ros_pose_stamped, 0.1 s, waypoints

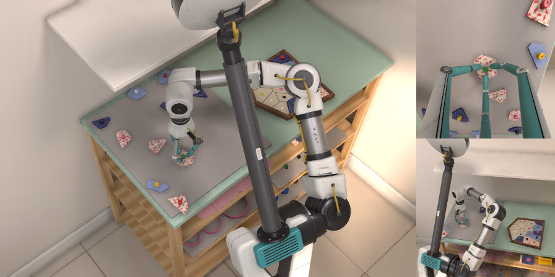R 599 73 30, 0 0 -100, 31 95 0, 24, tips 0 -18 200, 16 9 200, -16 9 200. Base. Camera -278 423 1445, 52 -26 -81, -45 -89 0
pose: {position: {x: 0.5994, y: 0.0727, z: 0.0297}, orientation: {x: 0.159, y: 0.987, z: 0.000, w: 0.002}}
gripper: {position: 0.0237}
thumb: {thumb_x: 0.0000, thumb_y: -0.0179, thumb_z: 0.1995}
index: {index_x: 0.0162, index_y: 0.0089, index_z: 0.1999}
middle: {middle_x: -0.0158, middle_y: 0.0093, middle_z: 0.1999}
base: {forward: 0.0000, left: 0.0000, turn_left: 0.000}

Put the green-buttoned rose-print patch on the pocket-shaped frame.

pose: {position: {x: 0.5988, y: 0.0727, z: 0.0246}, orientation: {x: 0.159, y: 0.987, z: 0.001, w: 0.002}}
gripper: {position: 0.0124}
thumb: {thumb_x: 0.0000, thumb_y: -0.0131, thumb_z: 0.1995}
index: {index_x: 0.0114, index_y: 0.0060, index_z: 0.1999}
middle: {middle_x: -0.0109, middle_y: 0.0063, middle_z: 0.1999}
base: {forward: 0.0000, left: -0.0002, turn_left: 0.000}
